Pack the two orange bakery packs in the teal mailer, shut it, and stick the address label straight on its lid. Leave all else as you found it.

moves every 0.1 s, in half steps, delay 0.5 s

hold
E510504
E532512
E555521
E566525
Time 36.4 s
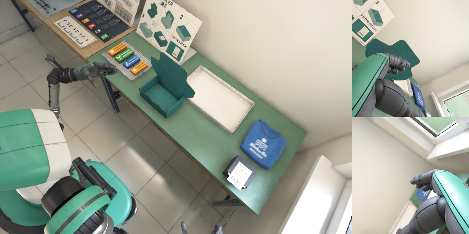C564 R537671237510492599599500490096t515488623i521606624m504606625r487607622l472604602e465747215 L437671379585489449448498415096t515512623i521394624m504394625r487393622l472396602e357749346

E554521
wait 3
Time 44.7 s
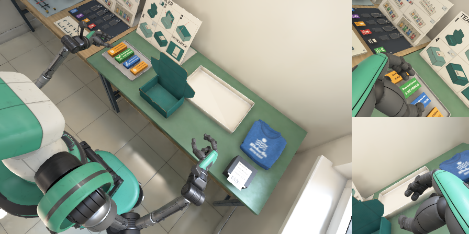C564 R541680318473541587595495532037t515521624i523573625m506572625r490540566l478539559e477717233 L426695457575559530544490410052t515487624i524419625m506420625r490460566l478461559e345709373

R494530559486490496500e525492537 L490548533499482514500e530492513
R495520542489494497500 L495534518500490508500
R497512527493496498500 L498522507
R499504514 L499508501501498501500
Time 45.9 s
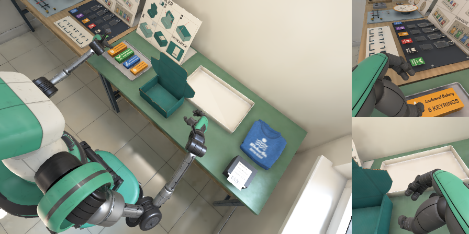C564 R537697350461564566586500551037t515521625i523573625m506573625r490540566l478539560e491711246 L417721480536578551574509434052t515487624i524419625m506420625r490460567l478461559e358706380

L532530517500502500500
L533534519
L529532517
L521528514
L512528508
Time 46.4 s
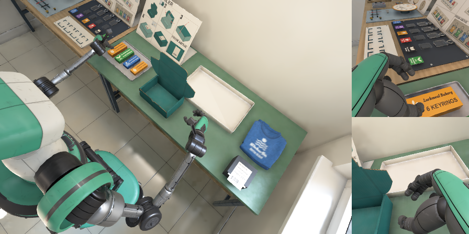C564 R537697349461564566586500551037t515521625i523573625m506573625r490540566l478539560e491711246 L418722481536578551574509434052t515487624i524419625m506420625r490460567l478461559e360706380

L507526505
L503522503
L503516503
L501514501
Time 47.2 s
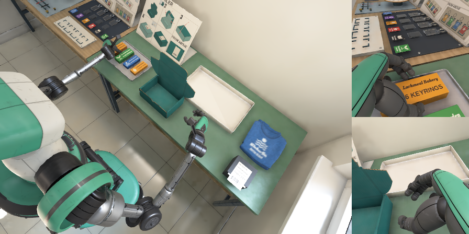C564 R537697349461564566586500551037t515521625i523573625m506573625r490540566l478539560e491711246 L427735486537578550573509433052t515487624i524419625m507420625r490460567l478461559e371705381

Lt500497500i500503500m499501501
Lt500495500i500505500m499504501
Li500505500
Lt499500500i500505500m500504500
Li500502500m500501500
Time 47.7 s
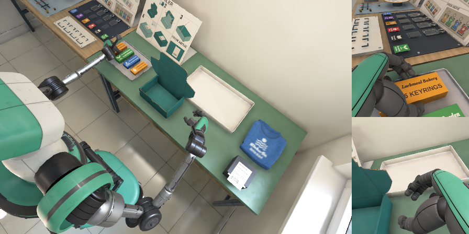C564 R537697349461564566586500551037t515521625i523573625m506573625r490540566l478539560e491711246 L427735487536578551573510433052t515487624i524419625m507421625r490460567l479461559e371705381

Lt500495500m500502500r500500499
Lt500489499i499503499m500504499r500500497l499500498
Lt501485498i499506499m500505498l500500497
Lm500505498r500500497
Lt500486498i500506499m499506499r500500497l501500498
Lr500500497l500500498
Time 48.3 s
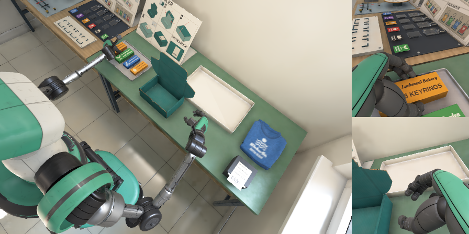C564 R537697349461564566586500551037t515521625i523573625m506573625r490540566l478539560e491711246 L427735487536579550573510433045t515485624i524424625m507425625r490460566l479460559e372704382

L500506500r500500497l500500498
L499504499r500500497l500500498
L499498499
L497488497r500499497l500499498
L495472494500502500500
L492456488500506500500
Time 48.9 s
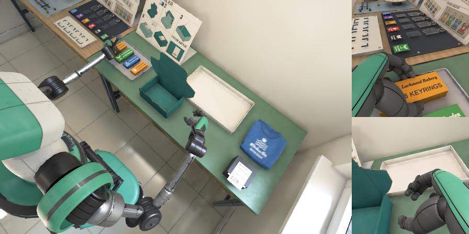C564 R537697349461564566586500551037t515521625i523573625m506573625r490540566l478539560e491711246 L427736487536579550573509433044t516484624i524425625m506426625r490460561l479460555e371704382

L487444477499514499500t502486498i499506499r499499499l500499498e453502499
L486440464499522499500e435504497
L494442449500530500500e430504491
L511450434500536500500r500499499
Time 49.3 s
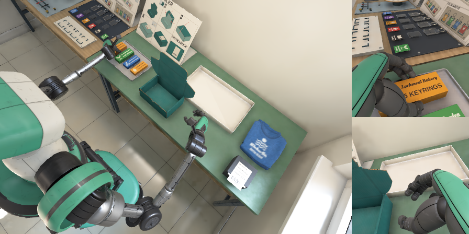C564 R537697350461564566586500551037t515521625i523573625m506573625r490540566l478539560e491712246 L427734486536579550573509433044t515484624i524425625m506426625r491460558l479460553e371705381

L531462424500538500500
L548478419499536499500
L561488415499534499500e481508488
L567492413500534500500e489506491
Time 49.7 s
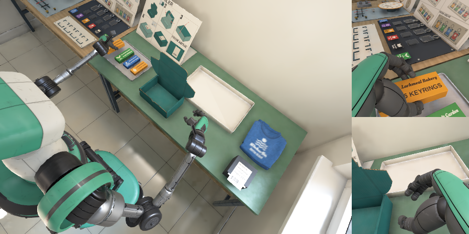C564 R537697349461564566586500551037t515521625i523573625m506573625r490540566l478539560e491712246 L425721478544579544562509422043t515484624i524425625m506426625r490459557l478458551e358706380

L568492412500534500500e496506493
L570492413499534499500
L570492413499534499500
L570492413499534499500
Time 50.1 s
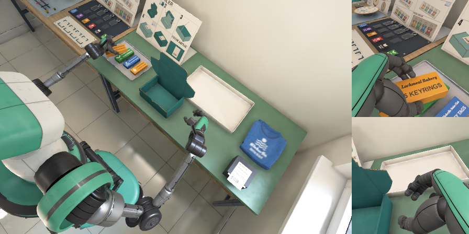C564 R537697349461564566586500551037t515521625i523573625m506573625r490540566l478539560e491711246 L433716463553578533542509410043t515484624i524425625m506426625r490458556l478458551e351707378

L574494418500536500500e517502501
L576494423500538500500e522498507
L580496428499542499500e531496510
L586500434499546499500
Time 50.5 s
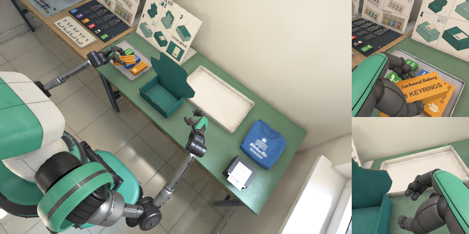C564 R537697349461564566586500551037t515521625i523573625m506573625r490540566l478539560e491712246 L448714443559578519519509402043t515484624i524425625m506426625r490458556l478458551e350709376

L590500441499548499500
L591500443499548499500
L588502445499544499500
L582504448500538500500
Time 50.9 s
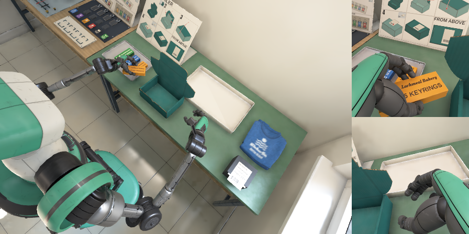C564 R537697349461564566586500551037t515521625i523573625m506573625r490540566l478539560e491711246 L466713423562579499487509401043t515484624i524425625m506426625r490458556l478458551e357709376

L576506450500530500500
L570508456499524499500
L560508462499518499500e545490500
L550508469501514499500
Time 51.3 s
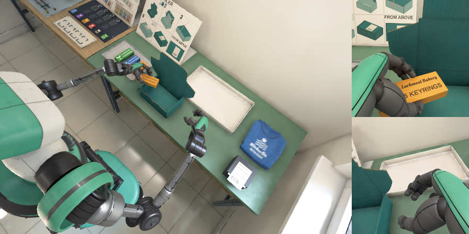C564 R537697349461564566586500551037t515521625i523573625m506573625r490540566l478539560e491711246 L484713411559579480457509410043t515484624i524425625m506426625r490458556l478458551e365708378

L535506476501510499500
L523504484500506500500
L512500492
hold
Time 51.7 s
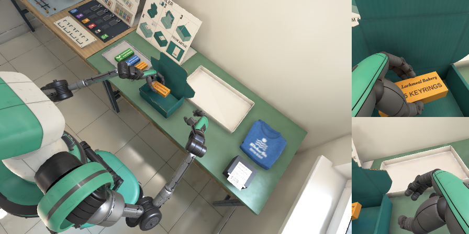C564 R537697349461564566586500551037t515521625i523573625m506573625r490540566l478539560e491711246 L500715400553579467439508421043t515484624i524425625m506426625r490458556l478458551e378706379

hold
hold
L500508500
L501518499500502500500
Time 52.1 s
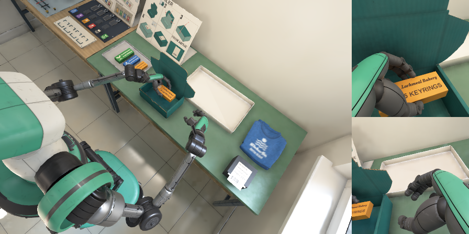C564 R537697349461564566586500551037t515521625i523573625m506573625r490540566l478539560e491712246 L507716395550579464434509426043t515484624i524425625m506426625r490458556l478458551e385704378

L505534493500504500500
L506544492499506499500
L506550495
L504548496500504500500
L502544496
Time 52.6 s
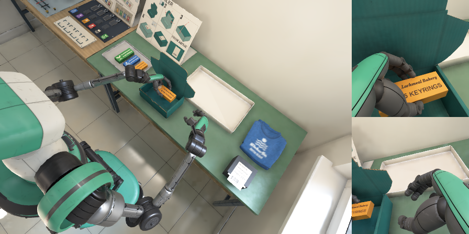C564 R537697349461564566586500551037t515521625i523573625m506573625r490540566l478539560e491712246 L507717395550579464434509426043t515484624i524425625m506426625r490458556l478458551e385704378

L499536499
L499526499
L500518500
L499512501
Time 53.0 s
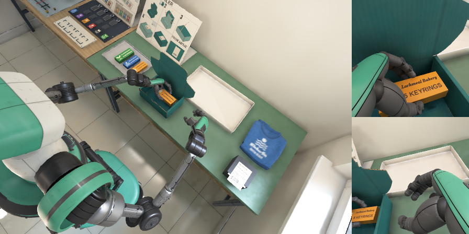C564 R537697349461564566586500551037t515521625i523573625m506573625r490540566l478539560e491712246 L508726394549578462431509428043t515484624i524425625m506426625r490458556l478458551e385706376

L499506501
hold
hold
L500500500500500500500
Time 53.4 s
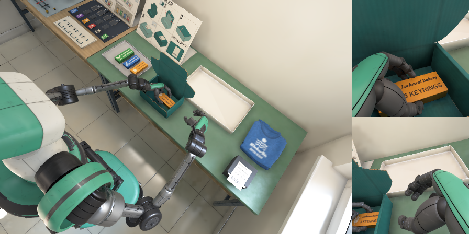C564 R537697349461564566586500551037t515521625i523573625m506573625r490540566l478539560e491712246 L509734393549578461430509429043t515484624i524425625m506426625r490458556l478458551e385708375

hold
hold
hold
L500498500500500500500
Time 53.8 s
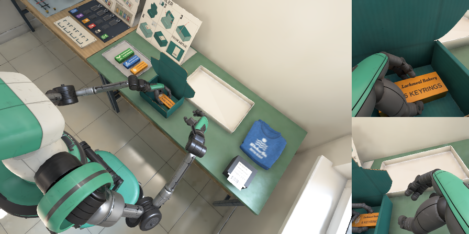C564 R537697349461564566586500551037t515521625i523573625m506573625r490540566l478539560e491712246 L509735393549578462430509429043t515484624i524425625m506426625r490458556l479458550e385708374

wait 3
Lt500487498m501506498r500499500
L500500500t500494499i500503500m500503499
Lt500501500i500499500m499500500r500501500
Lm499499500r500501500
Lt500501500i500498500m500498500
Lt500502500i500498500m500497500
Lt500503500i500496500m500496500
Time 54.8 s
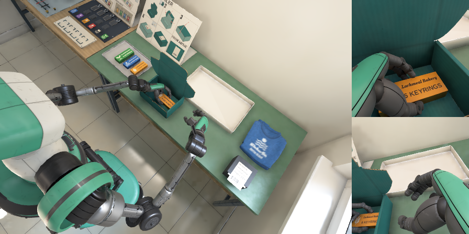C564 R537697349461564566586500551037t515521625i523573625m506573625r490540566l478539560e491712246 L509735393549579462430509429043t515484624i524425625m506426625r490458556l478458551e385708374

Lt500503500
Lt500501500
hold
hold
hold
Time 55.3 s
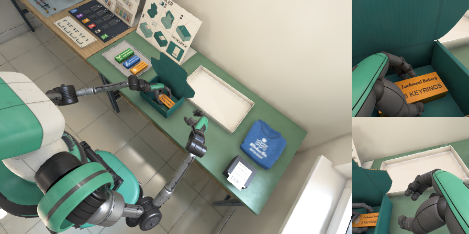C564 R537697349461564566586500551037t515521625i523573625m506573625r490540566l478539560e491712246 L509735393549579462430509429048t515486624i524423625m506423625r490458556l478458551e385708374

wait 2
L499496501
L494484503
L491466505499498501500m500498500r500501502l500501501
L484448512499494501500r500502503l500502505
L474434518500490500500i500499500m501499500r500501506l500501504
L455432530500482500500l500501503
L438442542500472500500r500500503l501501504
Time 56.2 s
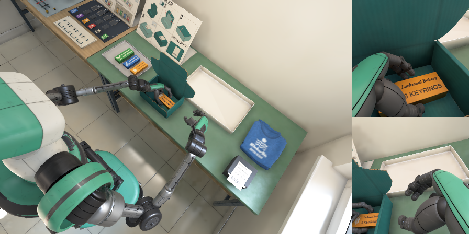C564 R537697349461564566586500551037t515521625i523573625m506573625r490540566l478539560e491712246 L509735393549579462430509429053t515488624i524420625m506420625r490458556l478458551e385708375

L425458554500458500500t500499500r500500502l501501504
L415474561500446500500r500500502l501500504
L409486566501438501500r500500502l500500502
L406492569500434503500r500500502
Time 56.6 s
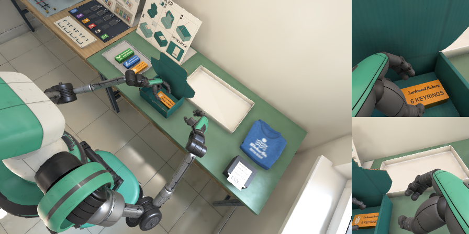C564 R537697349461564566586500551037t515521625i523573625m506573625r490540566l478539560e491712246 L504723397551579465435509425054t515488624i524419625m506419625r490460561l478460555e380707377

L409496569501432501500e474514483
L416500565501432501500
L430504563501432501500
L447510558501430501500
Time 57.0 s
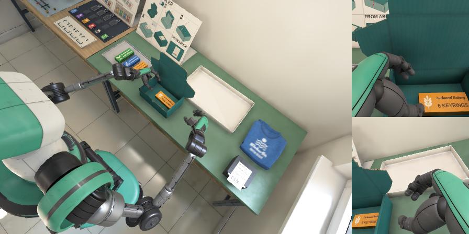C564 R537697349461564566586500551037t515521625i523573625m506573625r490540566l478539560e491712246 L487715410560578484464509407054t515488624i524419625m507419625r490460564l479461559e369711375

L463516552500430503500e556502490
L478520547500432503500e565494495
L486524542501442501500
L492526536501454501500
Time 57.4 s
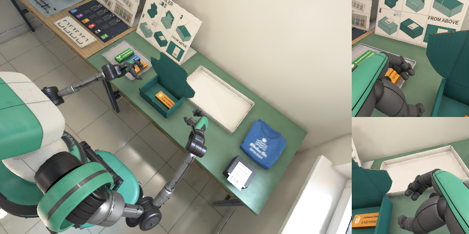C564 R537697349461564566586500551037t515521625i523573625m506573625r490540566l478539560e491712246 L470714424561578512507509401054t515488624i524419625m507419625r490460566l479461560e366713372

L499526528501468501500
L505520517501484501500
L504512507500494500500
hold
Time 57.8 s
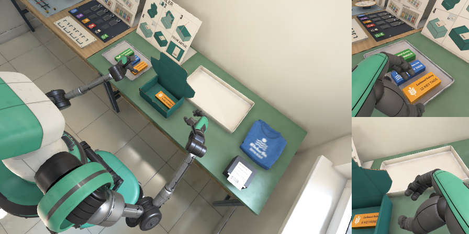C564 R537697349461564566586500551037t515521625i523573625m506573625r490540566l478539560e491712246 L460717437548578539555508417054t515488624i524419625m507419625r490460566l479461560e376714370

hold
L500500500i500501500m500501500
L504506504t500498500e500494508
L507512510t500493500i500503500m500503500r500500499l500500499e501490516
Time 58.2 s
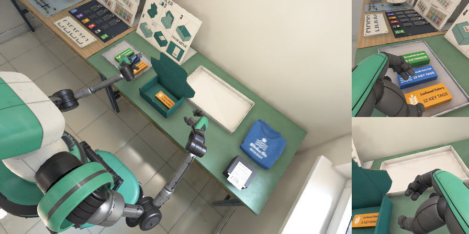C564 R537697349461564566586500551037t515521625i523573625m506573625r490540566l478539560e491712246 L459722444536578550574509433054t515488624i524419625m507419625r490460566l479461560e385712369

L510520520t500499500i500501500m500501500r500500501l501500500e503486519
L513528526t500494500i500503500m500503500r500500499l500500499e511486515
L516530526t500501500i500501500m500501500r500500501l500500501
L513530521t500501500
